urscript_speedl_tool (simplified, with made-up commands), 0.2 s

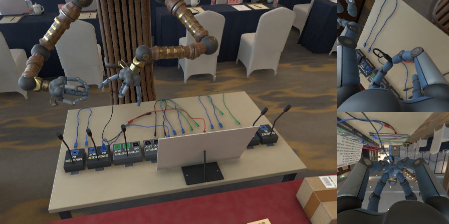R -450 749 1182, 93 32 18, 9 -67 74, 37, tips 0 -28 179, 29 0 179, 0 28 179, -29 0 179. L -271 789 1216, -51 86 -10, -6 7 100, 4, tips 0 10 161, 116 0 177, 1 -14 161, -116 0 177. Base. Camera 965, 0 60 80, 100 0 0

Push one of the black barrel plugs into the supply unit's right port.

right: speedl(in_tool([-0.021, 0.039, 0.201, -0.33, -0.34, -0.01]), a=5)
right: rq_move(206)
right: set_thumb([0.000, 0.000, 0.000])
right: set_index([0.000, 0.000, 0.000])
right: set_middle([0.000, 0.000, 0.000])
right: set_ring([0.000, 0.000, 0.000])
left: speedl(in_tool([0.019, 0.025, 0.000, 0.06, 0.26, -0.60]), a=5)
left: rq_move(255)
left: set_thumb([0.000, 0.000, 0.000])
left: set_index([0.000, 0.000, 0.000])
left: set_middle([0.000, 0.000, 0.000])
left: set_ring([0.000, 0.000, 0.000])
set_base([0.000, 0.000, 0.00])
